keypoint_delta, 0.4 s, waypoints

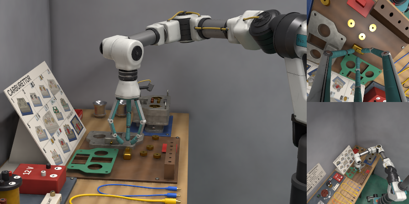R -72 586 1558, 0 100 0, -3 0 -100, 26, tips 0 -20 199, 17 10 199, -17 10 199. Base. Camera 644, 1 28 96, 100 -2 0

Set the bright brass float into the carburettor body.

R502521499501500504500500495t500501500i499500500m501500500 B500500500
